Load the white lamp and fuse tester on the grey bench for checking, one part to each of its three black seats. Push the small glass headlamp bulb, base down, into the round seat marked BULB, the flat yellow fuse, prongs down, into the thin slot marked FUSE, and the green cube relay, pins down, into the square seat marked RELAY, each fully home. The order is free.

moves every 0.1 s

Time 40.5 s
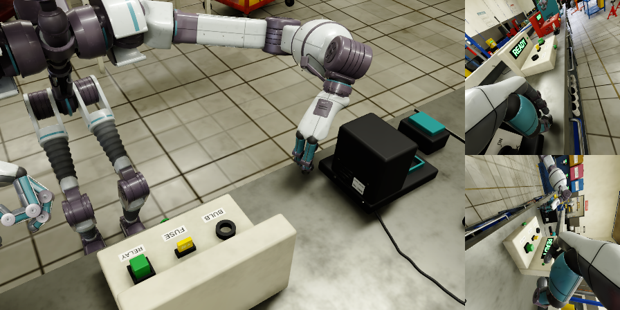C543 R415635348538572442585499553021t524529633i525587635m508554592e279645385 L544673437500600500548500588010t522458654i534428655m509427655e538656561

Lt499499500i500506500m500503500
Lt500497499i499502499m500502499
L500501500t501492498i499502499m500503498
Lt501488496i499503498m500505497
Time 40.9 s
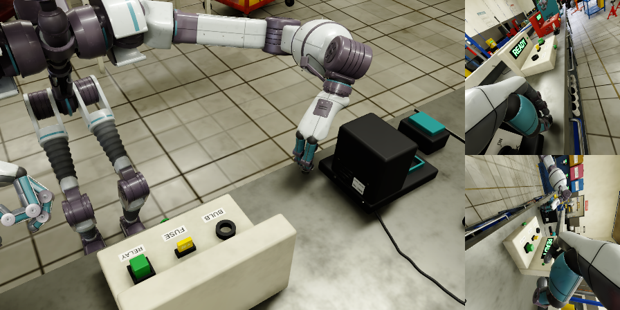C543 R415635348538572442585499553021t524529633i525587635m508554592e279645385 L544673437500600500548500588008t522457654i534430655m509428655e538656561

Lt501488496i499505498
L500497500
L500491500
L500485500
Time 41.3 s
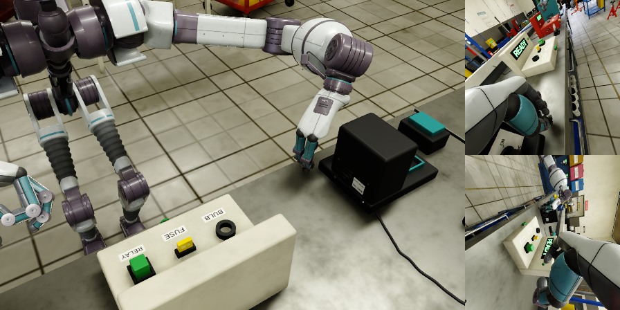C543 R415635348538572442585499553021t524529633i525587635m508554592e279645385 L544671437500600500548500588006t522456653i534430655m509428655e538656560

L500481500
L500484500e501493497
L500492500
hold
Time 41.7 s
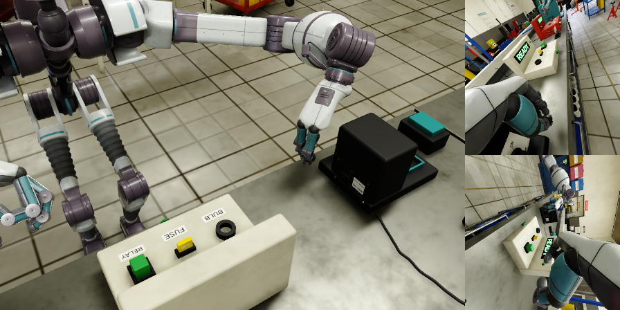C543 R415635348538572442585499553021t524529633i525587635m508554592e279645385 L544666437500600500548500588006t522456653i534430655m509428655e538654559

hold
hold
L497495497
L494489493
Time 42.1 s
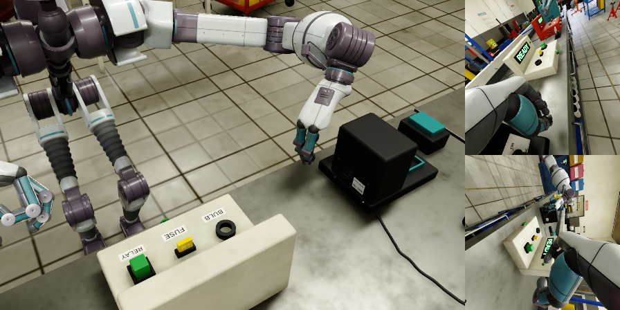C543 R415635348538572442585499553021t524529633i525587635m508554592e279645385 L544664436500600500548500588006t522456653i534430655m509428655e538654558

L486482483
L478478474
L471478466
L467481462499500500500e500494461
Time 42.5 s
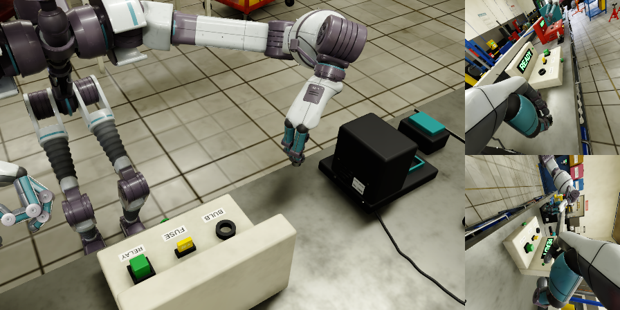C543 R415635348538572442585499553021t524529633i525587635m508554592e279645385 L534656425500600500548500588006t522456653i534430655m509428654e539653547

L465484459e498495460
L465486459e496496459
R500500500 L464489458499500501500e494498457
L464491458e493497459
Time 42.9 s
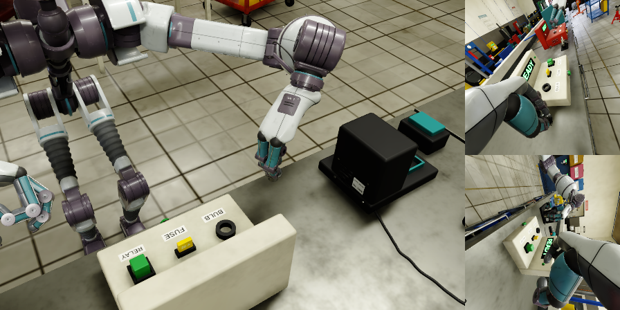C543 R415635348538572442585499553021t524529633i525587635m508554592e279645385 L519650407499600499548501588006t522456653i534430655m509428654e537651528

L464494458e492495461
L465496458499499500500e490497460
L465499459e488500461
L466503461e488499465
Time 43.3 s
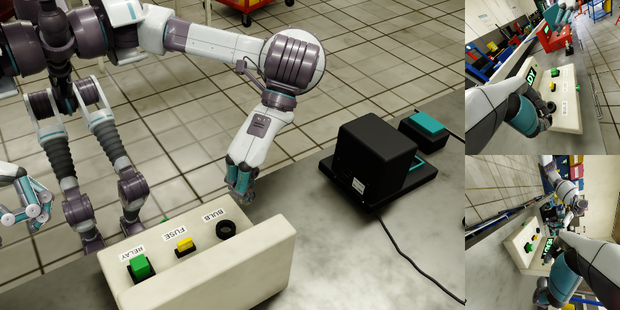C543 R415634347538572442585499553021t524529633i525587635m508554592e279645385 L504649389498600499548502588006t522456653i534430655m509428654e533649510

L472507467498500500500e489502472
L479511475e491506479
L488511486e495506489
L494509494
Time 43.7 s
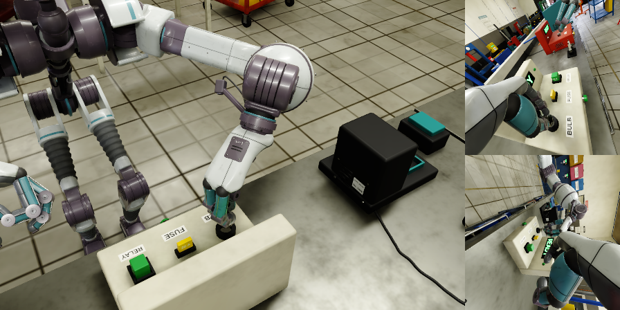C543 R415635347538572442585499553021t524529633i525587635m508554592e279645385 L496653380499600498548502588006t522456653i534430655m509428654e529650501

hold
L500501500
hold
hold
L500502500
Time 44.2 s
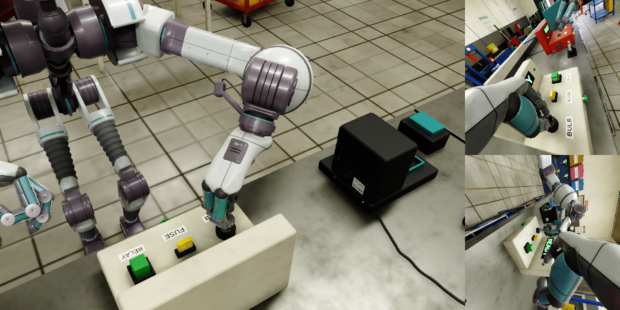C543 R415635348538572442585499553021t524529633i525587635m508554592e279645385 L495654380498600497548503588006t522456653i534430655m509428654e529651501

L500504500499500500500
L500505501
L500504501t500490497
hold
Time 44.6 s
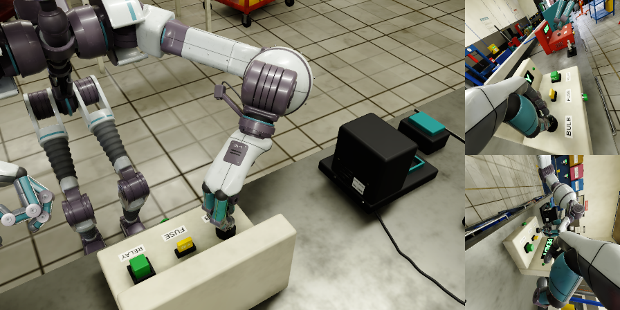C543 R415635348538572442585499553021t524529633i525587635m508554592e279645385 L495655380498600496548504588006t522456653i534430655m509428654e529652502

L500501500
hold
hold
L500502500
L500505500
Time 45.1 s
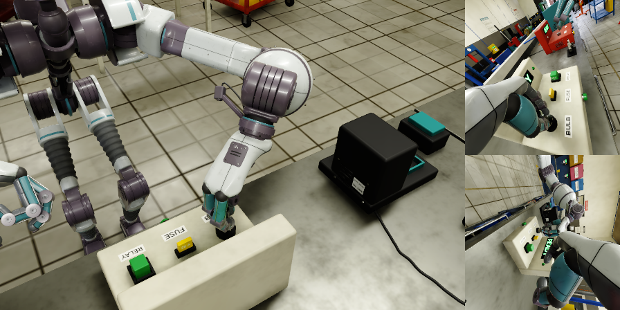C543 R415635348538572442585499553021t524529633i525587635m508554592e279645385 L495656380498600496548504588006t522456653i534430655m509428654e529653502

L500507500
L500507500
L500505500
L500503500
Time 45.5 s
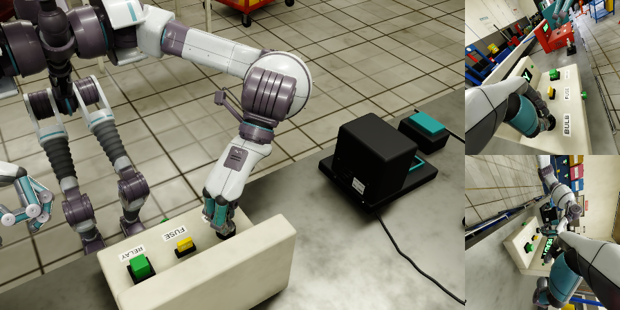C543 R415635348538572442585499553021t524529633i525587635m508554592e279645385 L495658380498600496547504588006t522456653i534430655m509428654e529654502

hold
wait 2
L500501500t500493498i499504498m499504498
Lt500498499i500501499m500501499
Lt500501500i500499500m500499500
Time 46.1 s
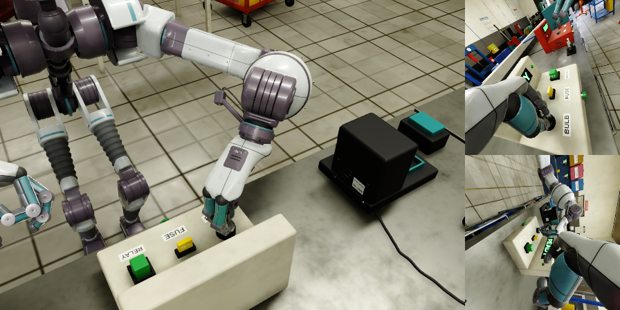C543 R415635348538572442585499553021t524529633i525587635m508554592e279645385 L495659380499600496548504588007t522457653i534430654m509428654e529654502

hold
Lt500501500i500499500m500499500
Lt500501500i500499500m500499500
Lt500503500i500497500m500497500
Lt500507500i500491500m500492500
Lt500508500i500489500m500490500
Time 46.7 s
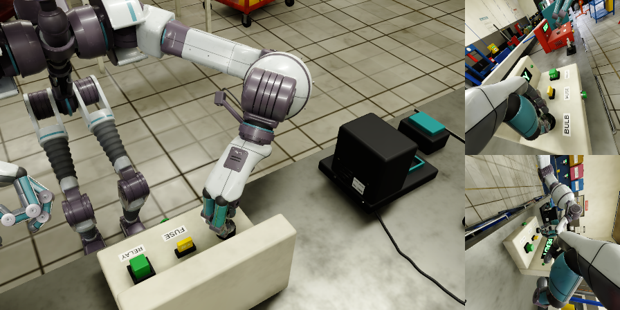C543 R415635348538572442585499553021t524529633i525587635m508554592e279645385 L495659380498600496548504588019t522462653i534423655m509422654e529654502

Li500492500m500494500
hold
hold
L500499500
L500495500
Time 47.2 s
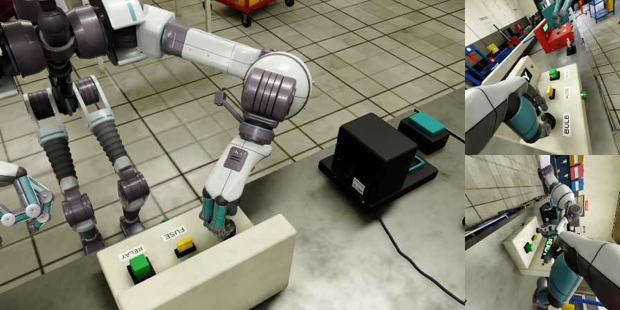C543 R415635348538572442585499553021t524529633i525587635m508554592e279645385 L495659380498600496548504588028t522466653i534417655m509418654e529654502

L500490500
L499481501t499500500
L498473504t499502500i500498500m500498500
L494466510t500505500i500495500m500495500e502481500
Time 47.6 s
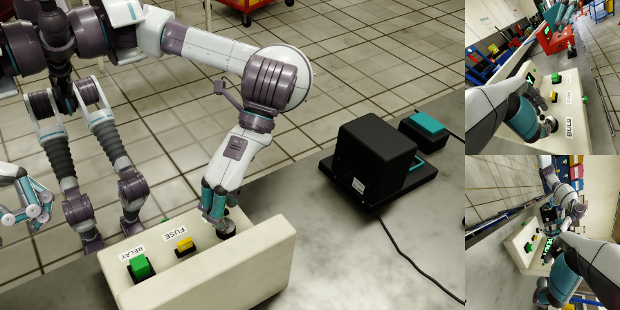C543 R415635347538572442585499553021t524529633i525587635m508554592e279645385 L495651381498600496548504588029t521467653i534417655m509417654e529651501

L490464516t500509500i500492500m500491500
L486466523t500511500i500490500m500489500
L485472524t500511500i500489500m500489500
L488480520t500511500i500489500m500489500
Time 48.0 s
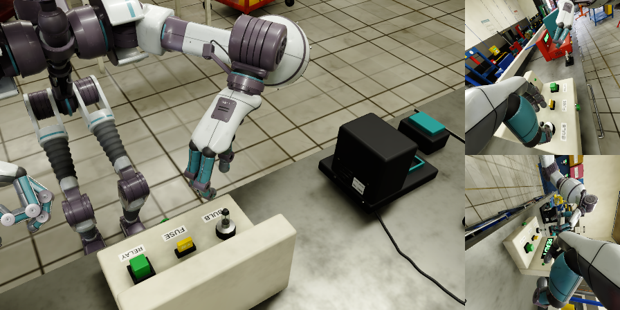C543 R415634348538572442585499553021t524529633i525587635m508554592e279645385 L490637389499600496547504588052t521478653i534406655m509405654e531644504

L493488512t500511500i500489500m500489500
L497495505t500512500i500489500m500489500
Lt500512500i500489500m500489500
Lt500511500i500490500m500490500
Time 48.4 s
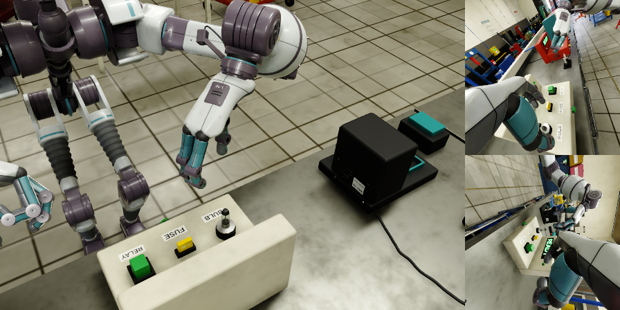C543 R415635348538572442585499553021t524529633i525587635m508554592e279645385 L488634392499600496547504588080t521492653i534392655m509392654e531643505

hold
hold
hold
hold
